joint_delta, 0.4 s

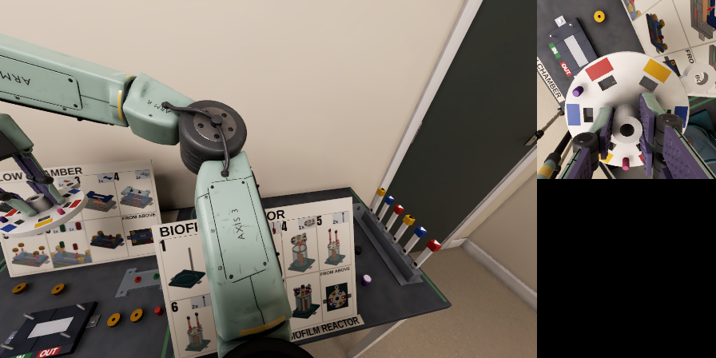R joints -11 122 -73 79 -60 110 26, 489 422 312, 1 0 -100, 96 -29 0, 22. Torso joints 598. Base. Camera 243 0 543, 80 0 -60, 0 -100 0

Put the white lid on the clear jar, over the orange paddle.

R703474588619522518453491 B500500500
